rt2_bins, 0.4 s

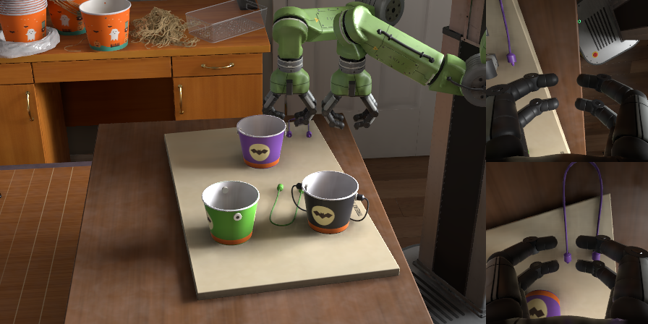R 397 -143 43, -3 -4 -100, -84 55 0, 22, tips 18 -19 131, 18 19 130, -18 19 130, -18 -19 130. L 309 -21 66, -3 -5 -100, -84 54 0, 22, tips 19 19 130, 18 -19 131, -18 -19 130, -18 19 131. Base. Camera 1351 1366 924, -42 -77 -49, -87 49 -1

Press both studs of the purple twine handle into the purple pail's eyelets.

0 128 129 114 128 128 133 212 128 128 128 128 128 128 128 128 128 128 128 128 128 128 128 128 128 128 211 128 128 128 128 128 128 128 128 128 128 128 128 128 128 128
